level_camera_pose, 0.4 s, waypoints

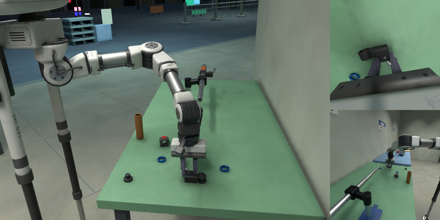R 58 561 798, 0 100 0, -99 0 16, 26. Base. Camera 578, -2 38 92, 100 4 0
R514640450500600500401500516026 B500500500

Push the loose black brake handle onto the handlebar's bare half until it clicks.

R517630455500600498402499480000 B499500500
